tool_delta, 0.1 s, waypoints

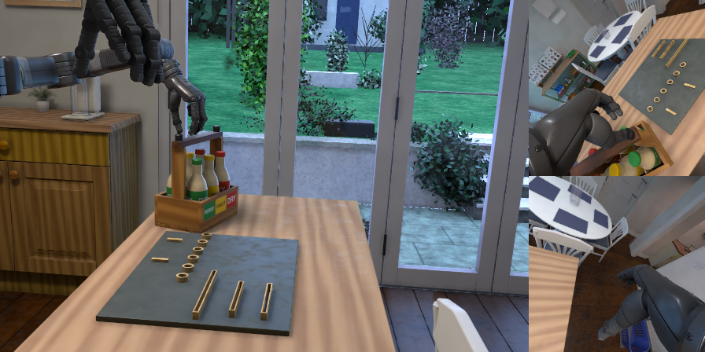R -170 34 662, 0 100 0, 85 0 -53, 96, tips 15 -12 123, 21 106 124, 4 106 125, -13 107 122, -28 104 102. L -193 218 1452, 1 100 0, -89 1 46, 25, tips 15 -27 125, 23 -66 125, 6 -66 126, -10 -41 66, -22 -39 60. Base. Camera 494, 1 23 97, 100 -4 0

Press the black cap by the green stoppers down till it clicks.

R497498499500500500500t500500500 L502502518500500500499t500499500i500501500r500500499l500500500 B500500500
